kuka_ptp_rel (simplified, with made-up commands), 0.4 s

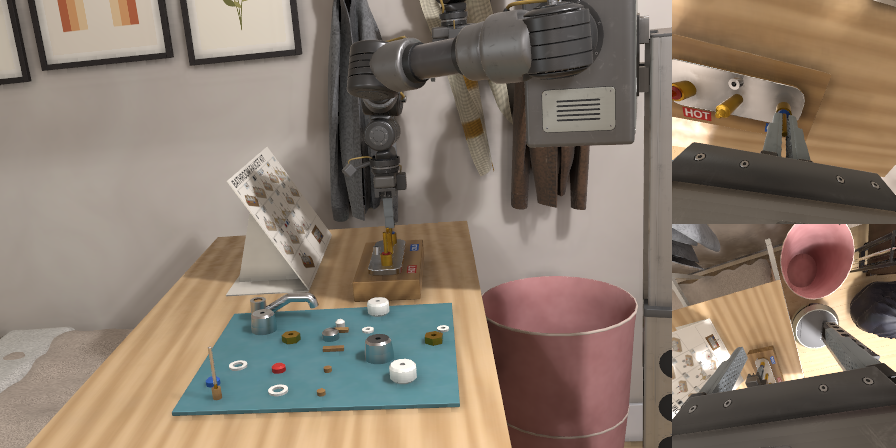R joints 151 56 -132 128 -81 31 -132, 380 -400 410, 0 0 -100, -97 -23 0, 110. L joints 86 -18 -112 65 -70 5 8, 487 -95 110, 0 0 -100, 23 -97 0, 7. Torso joints 923. Base. Camera -57 1492 575, 38 -89 -26, -92 -37 -10

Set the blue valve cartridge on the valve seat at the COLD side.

R: PTP_REL {A1 0.15, A2 0.04, A3 0.08, A4 0.26, A5 -0.02, A6 0.08, A7 0.22}
L: PTP_REL {A1 -0.03, A2 0.09, A3 0.07, A4 0.35, A5 -0.03, A6 -0.23, A7 0.27}
L: GRIP(22.3)
